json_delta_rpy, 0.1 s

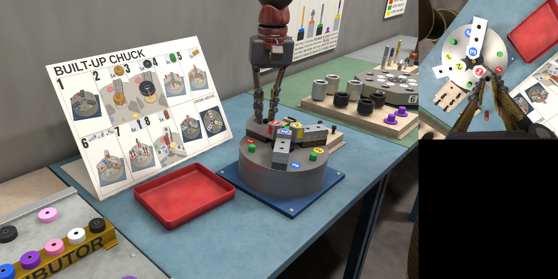R 516 239 154, 0 0 -100, 51 86 0, 17. Camera -93 780 507, 75 -47 -47, -53 -85 1

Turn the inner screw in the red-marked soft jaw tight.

{"arm": {"position": {"x": 0.6, "y": 1.7, "z": 0.2}, "rotation": {"roll": 0.3, "pitch": -0.2, "yaw": 13.1}}}
